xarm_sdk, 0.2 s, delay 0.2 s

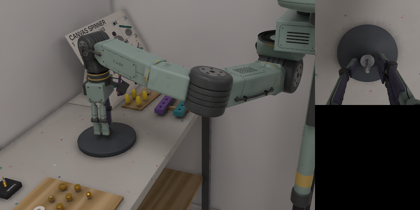R 661 284 60, 0 0 -100, -28 96 0, 50. Camera 37 1022 595, 45 -77 -45, -87 -49 -5
arm.set_servo_cartesian([661.0, 283.8, 60.2, 179.8, 0.0, -163.9])
arm.set_gripper_position(355)

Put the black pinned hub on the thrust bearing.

arm.set_servo_cartesian([663.3, 257.6, 134.2, 179.8, 0.1, -162.5])
arm.set_gripper_position(539)
